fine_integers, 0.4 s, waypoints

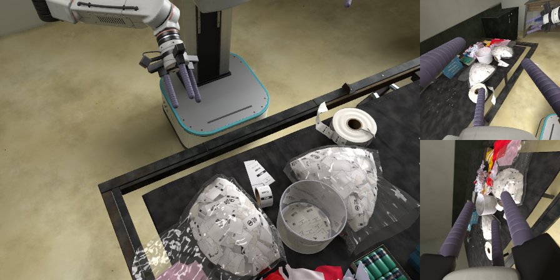R 607 -383 277, 90 -9 -43, -27 -89 -36, 58. L 513 133 401, 66 -73 -20, -75 -67 -2, 116. Camera 1245 -632 1076, -51 25 -82, 44 90 0
60696,-38345,27686,-24457,6419,-15709,5836,51257,13257,40065,19178,-8785,15796,11600

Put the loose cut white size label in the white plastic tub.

65797,-32605,24524,-23964,13159,-14871,5836,51275,13317,40049,19160,-8790,15806,11600
